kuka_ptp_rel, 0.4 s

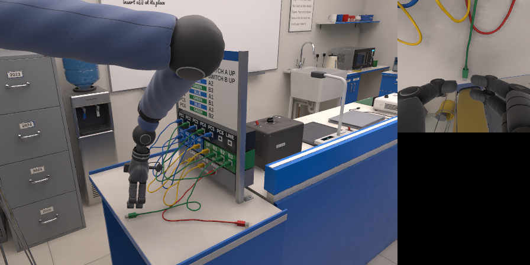R joints 82 39 -119 114 -56 -7 -90, 528 -153 866, -19 14 -97, -34 -94 -7, 24, tips 0 -24 158, 15 22 160, -15 23 160. Torso joints 907. Base. Camera 182 -1051 1464, 55 76 -34, 80 -59 -2

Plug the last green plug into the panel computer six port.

PTP_REL {A1 -0.23, A2 -0.13, A3 -0.03, A4 -0.29, A5 0.13, A6 -0.07, A7 -0.15}
GRIP(23.9)
